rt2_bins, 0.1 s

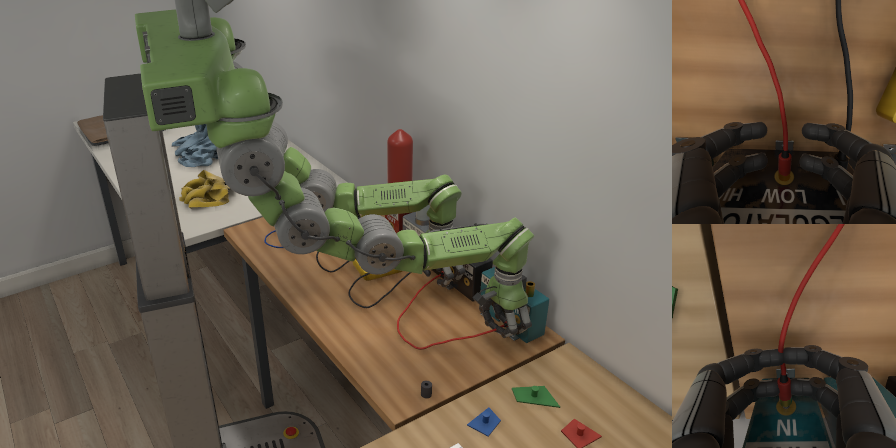R 618 -225 37, 0 0 -100, -24 97 0, 0, tips 18 -5 127, 18 5 128, -18 11 128, -18 -11 127. L 561 13 41, 1 0 -100, -26 97 0, 33, tips 18 25 131, 18 -24 130, -18 -25 130, -18 25 130. Base. Camera -48 -1303 1061, 21 83 -51, 96 -27 -5

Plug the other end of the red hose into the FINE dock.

0 130 128 129 128 128 128 255 128 128 128 128 128 128 128 128 128 128 128 128 128 128 128 128 128 128 188 128 128 128 128 128 128 128 128 128 128 128 128 128 128 128
